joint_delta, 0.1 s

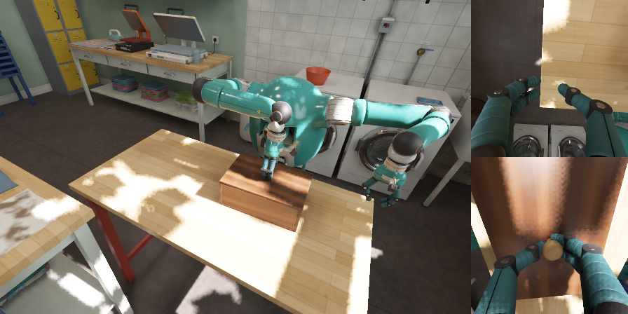R joints 131 32 -80 95 105 -88 87, 428 72 140, 5 -2 -100, 100 6 5, 6, tips 0 -12 144, 12 10 145, -12 13 146. L joints 143 129 -114 129 -82 92 -61, 323 441 95, 0 0 -100, 2 -100 0, 27, tips 0 22 145, 12 -21 146, -12 -22 146. Torso joints 392. Base. Camera 1074 253 679, -73 -36 -58, -46 89 3

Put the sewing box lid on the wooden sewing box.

R498505498514490508513494t500522488i500483492m500478490 L500500500500500500500501t500500500i500500500m500500500 B500500500
